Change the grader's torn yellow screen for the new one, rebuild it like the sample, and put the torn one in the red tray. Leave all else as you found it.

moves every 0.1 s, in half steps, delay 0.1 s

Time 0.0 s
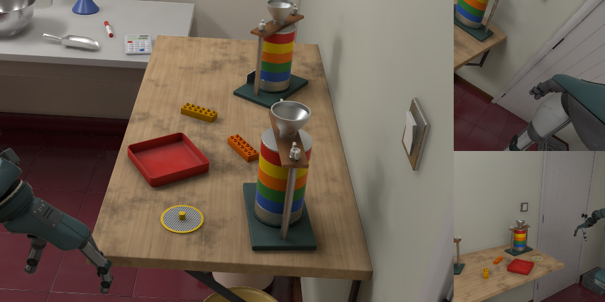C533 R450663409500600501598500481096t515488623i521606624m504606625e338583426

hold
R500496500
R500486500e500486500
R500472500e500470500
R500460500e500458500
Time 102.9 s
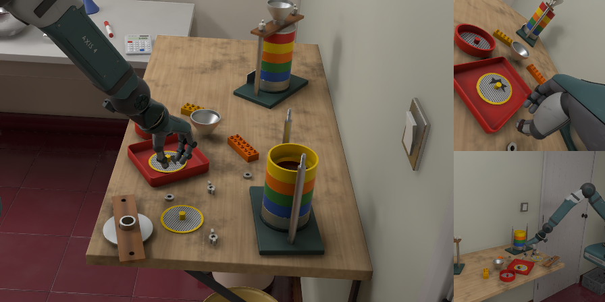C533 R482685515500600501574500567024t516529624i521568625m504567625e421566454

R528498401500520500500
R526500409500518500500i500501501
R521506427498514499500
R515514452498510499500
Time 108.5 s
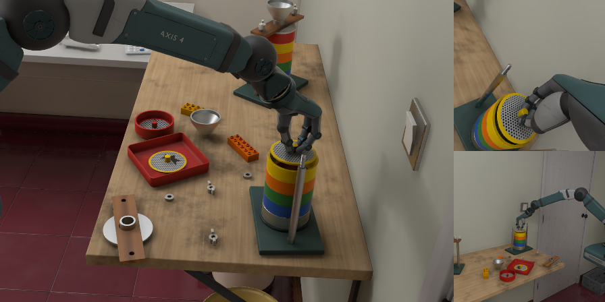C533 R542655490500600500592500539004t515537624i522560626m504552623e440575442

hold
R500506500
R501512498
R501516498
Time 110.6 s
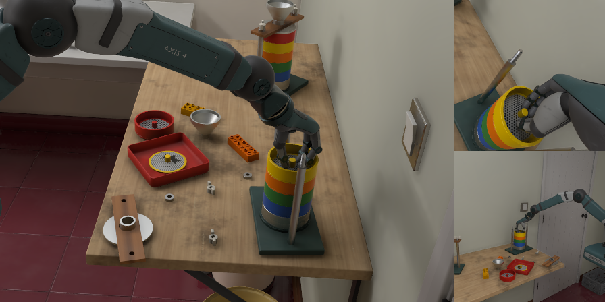C533 R542664490500600500592500539019t515530624i522566625m504562624e442578443

R500482500
R498462499t500501500i500499500
R487448499t500502500i500497500
R473446502500498500500t500494500i500505500m500509500
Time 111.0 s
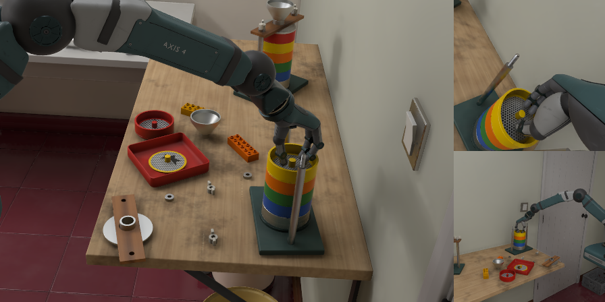C533 R542661490500600500592500539025t515526624i521569625m504564625e441577443

R441462508500494500500t500481500i500518500m500517500
R413482516500492500500t500470500i500529500m500524501
R397498529500488500500t501469499i500534498m500536499
R397506546499484502500t501474496i500527495m500527498
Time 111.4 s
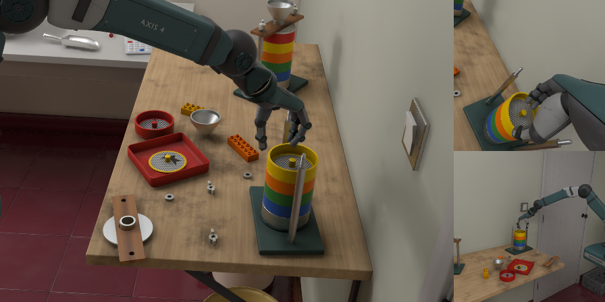C533 R531653492500600500590500543057t515510625i521585626m504581626e432568441

R405516563499482502500t500484496m500520496
R415520575499482502500t500491496i500504497m500509497
R422524585500480500500i501505497
R427526589500480500500
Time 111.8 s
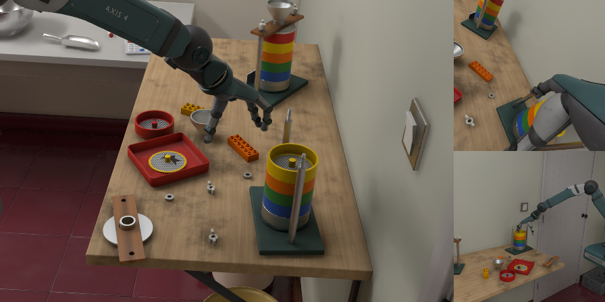C533 R512656504500600500585500553096t515485621i521608623m504610623e423562443

R430532592499480502500
R433532594499480502500
R437534595500480500500
R436534597502480501500
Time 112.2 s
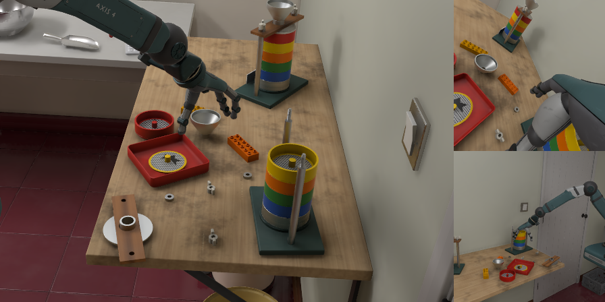C533 R498662522500600499576501565096t516483620i521609623m504612622e421564451

R436534597502482501500
R437534595502482501500
R439534596500482500500
R439534596500482500500
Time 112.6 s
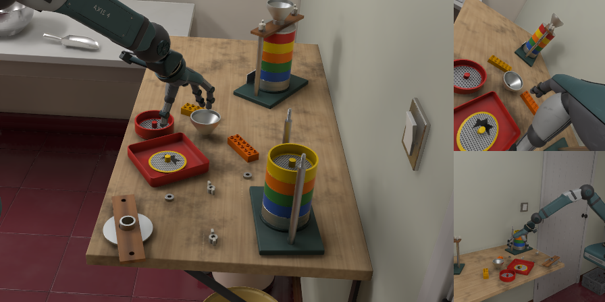C533 R486669542500600500566501575096t516483620i521609623m504612622e420570461

R442534595503482499500
R442534595503484499500
R444534594500484500500
R449534587500486500500
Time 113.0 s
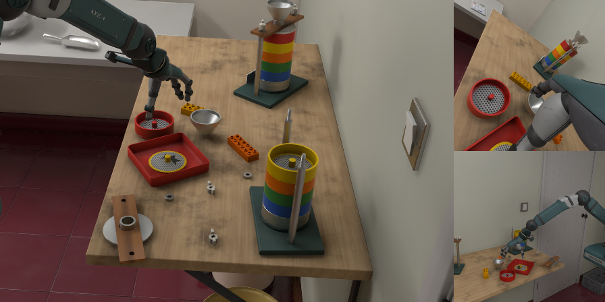C533 R474676562500600500556500583096t516483620i521609623m504612622e419579473

R461532564502490501500
R475530540503494499500
R489518517
hold
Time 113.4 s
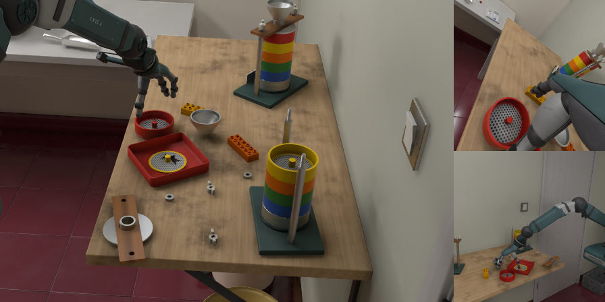C533 R466683576500600500549500587096t516483620i521609623m504612622e417588481

hold
hold
hold
hold
R500514500
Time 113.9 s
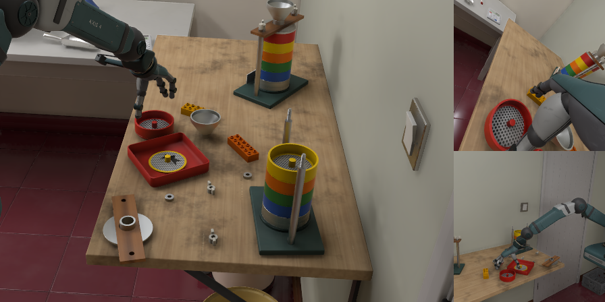C533 R466684576500600500549500587096t516483620i521609623m504612622e417589482

R499528497
R499538497
R500538500
R500534500
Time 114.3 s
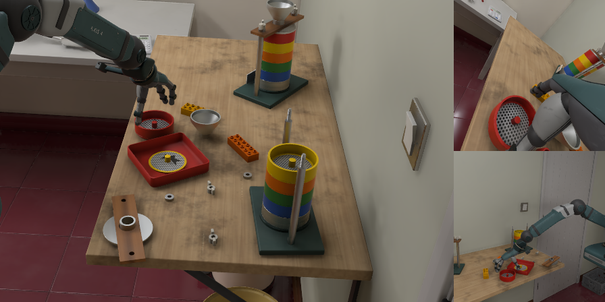C533 R465690576500600500549500587096t516483620i521609623m504612622e418591483

R500526500t500503502i500492502m500494503
R501516498t500510505i500487503m500488503
R501508498i500489501m500488502
R500502500t500506502i500504499m500490501
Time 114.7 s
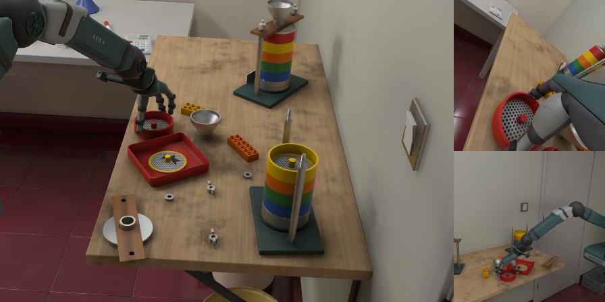C533 R466695576500600500549500587096t516486622i521598627m504604625e419594484

Rt500498498
Rt500506502i500498501m500499501
R500502500t500513503i499490502m500497500
Rt500521505i499487503m500495500
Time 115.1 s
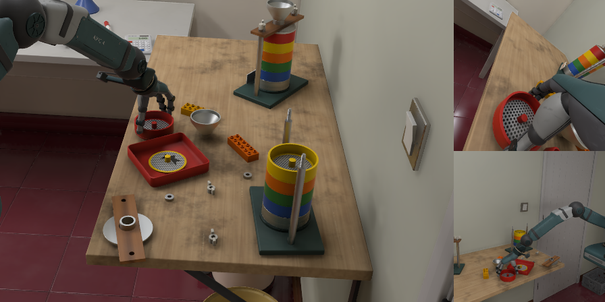C533 R466695576500600500549500587096t515487623i521600626m504599626e419595484

Rm500494500
R500502500t500521504i500486501m501490500
hold
hold
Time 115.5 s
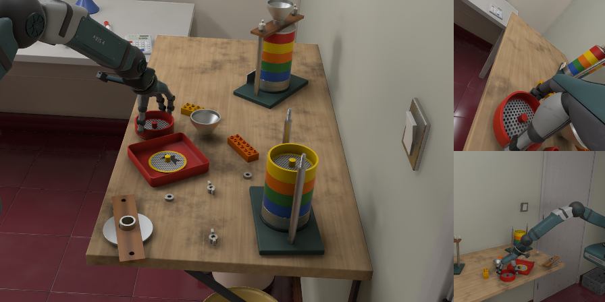C533 R466695576500600500549500587094t515489623i521598626m504598625e419594484

Rt500522504i499489501m500491500
R500500500
R500488500
R501470498500500500500
R506444492499502502500
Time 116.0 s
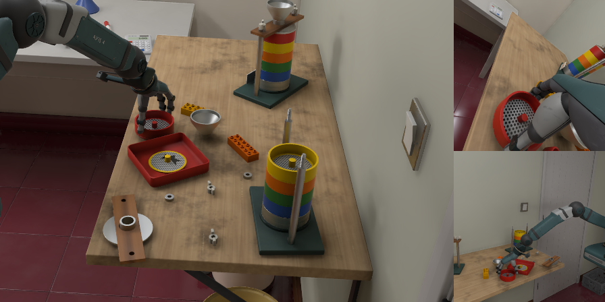C533 R466694576500600500549500587094t515489623i521598626m504598625e419594484

R513426479497504501500
R530426454497508503500
R546436430497512503500
R558446416497514503500
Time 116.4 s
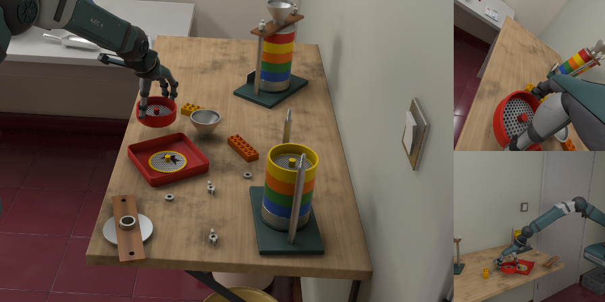C533 R469681571499600498551502586094t516489623i521598626m504598625e418586479

R561454410497516501500
R561458408497516501500
R561458408497518501500
R561458408497518501500
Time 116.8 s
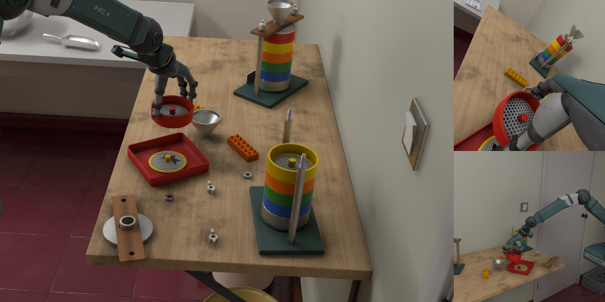C533 R480671553498600497561504579094t516489623i521598626m504598625e420575468

R563458409497518501500
R563456409497518501500
R564456407497518501500
R564456407499518502500
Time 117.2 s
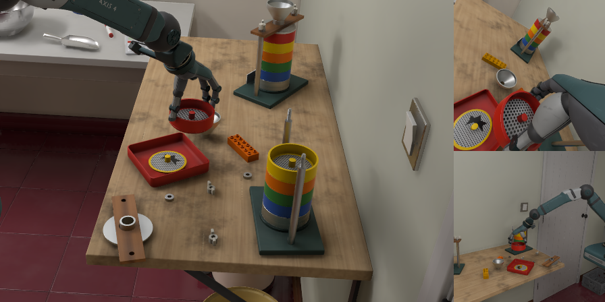C533 R493662535496600496571505571094t516489623i521598626m504598625e421568457

R564458407499520502500
R566460408499520502500
R570462410497520501500
R573466411497518501500
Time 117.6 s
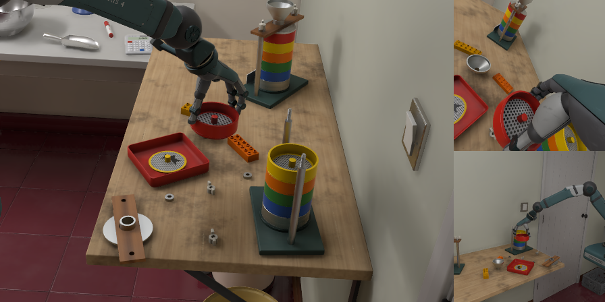C533 R505653516495600497580506560094t516489623i521598626m504598625e423564448

R579470413497520501500
R588478424499518502500t499520504i500488501
R598488436499518502500
R604498456498514504500
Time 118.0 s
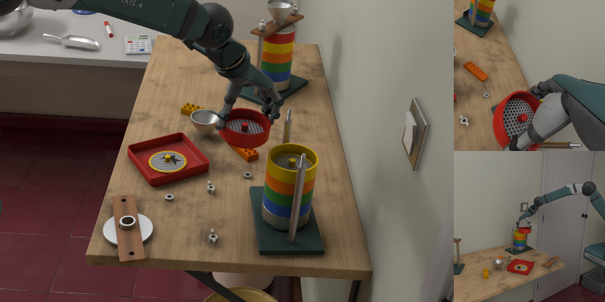C533 R521647499493600496587508548094t515489623i521597626m504598625e428565443

R604506473498510504500
R581516488499506502500
R549522496
R520514498500500500500
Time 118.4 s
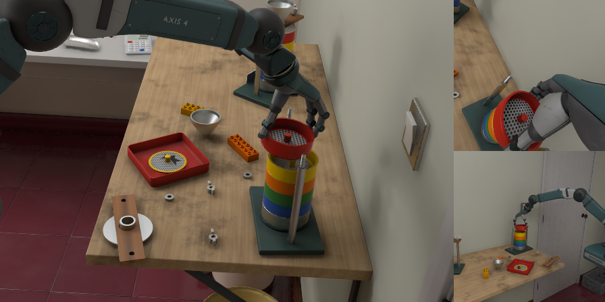C533 R541649492489599496591511540094t515489623i522597625m504598625e442578444

R507504499
R503498499501500498500
Rt501520504i499488502
R498498499
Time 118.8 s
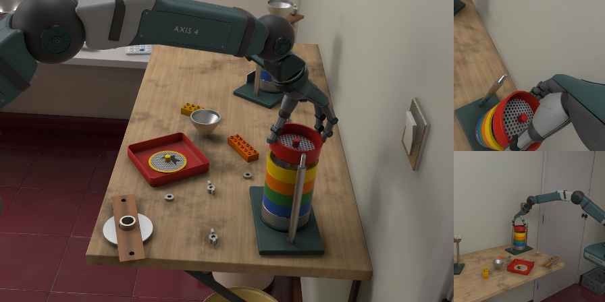C533 R544651492490599495591511540094t515489623i522597625m504598625e444581445

hold
R500500500
R498506499
R499512497498498499500
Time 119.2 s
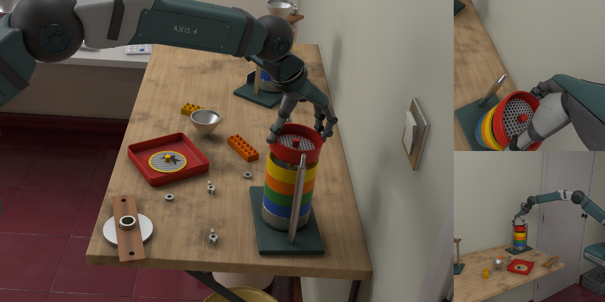C533 R544650492490599496591511540094t516489623i521597626m504598625e444581444

R499514497
R501512498
R500510500501500498500
R500506500502500494500
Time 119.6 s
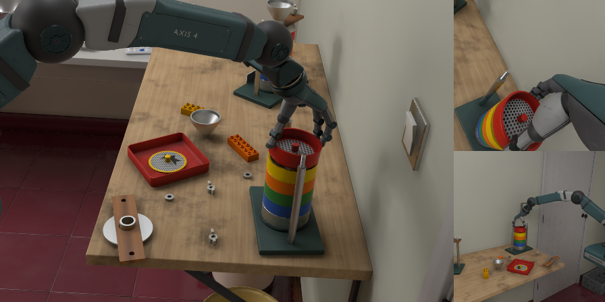C533 R543653492490599495591511541094t516489623i521597626m504598625e444581445

R498506499504500491500
R494504498505500487500
R493504497505500489500
R494504498504500491500
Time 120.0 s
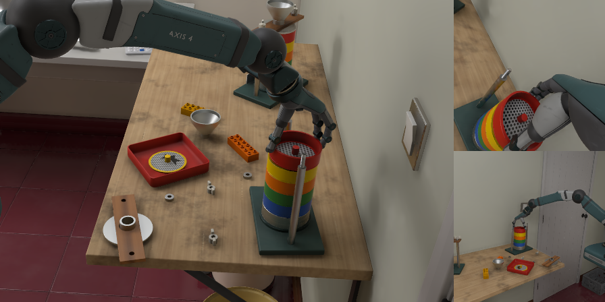C533 R543655492496600497591504541094t516489623i521597626m504598625e442578444

R496504498
hold
hold
Rt500515503i499491501m501494500
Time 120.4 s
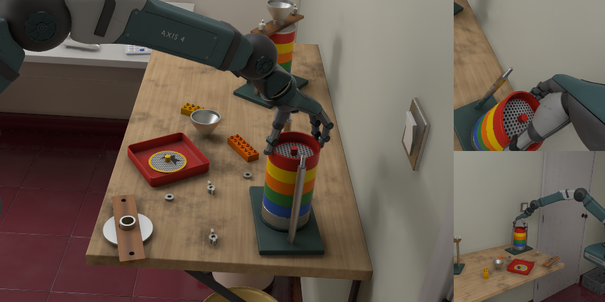C533 R543655492500600499591500541094t516489623i521597626m504597625e440576443

Rt500505501i500497500m500498500
Rt500499499i500501500m500501500
Rt500497498i500503500m500503500
Rt500494497m500505500
Rt500490495i500512496m500514497
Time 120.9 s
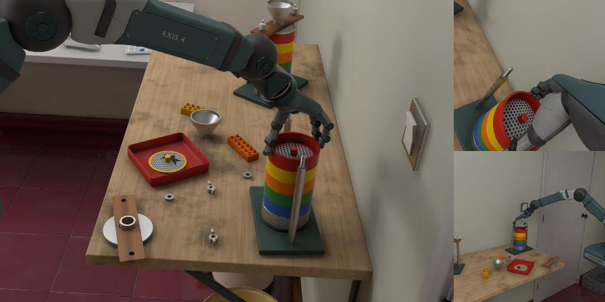C533 R543655492500600499591500541096t516487622i522599626m504599625e441576443

Rt500495497m500512497
Rt500501500
R500498500m500502499
R501486498
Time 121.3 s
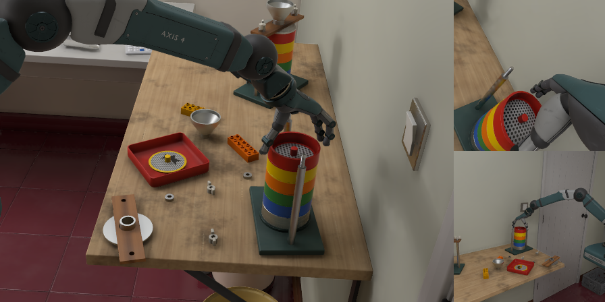C533 R543655492500600499591500541096t516480619i522611622m504612622e441576443

R501474498
R500466500
R500470500
R500482500
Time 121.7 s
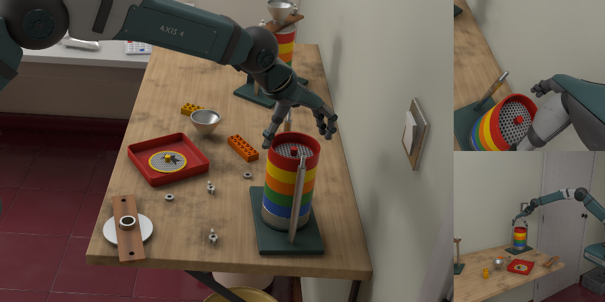C533 R543651492500600499591500541096t516483620i522611622m504612622e440575443

hold
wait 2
R500498500m500499500
Rt500501501i498499500m500483501
Rt500503502i496497501m501453490
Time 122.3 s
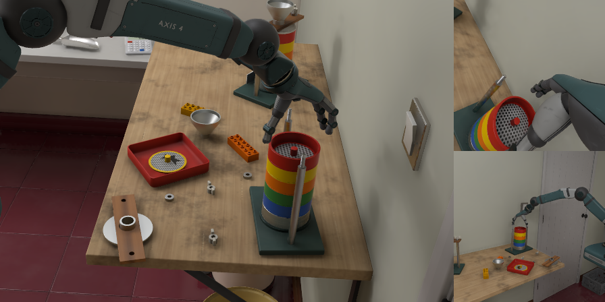C533 R543649492500600499591500541096t516483620i522611622m504612622e439574442

Rt500506503i495495502m502440467
Ri496496502m502453454
Rt500503501
hold
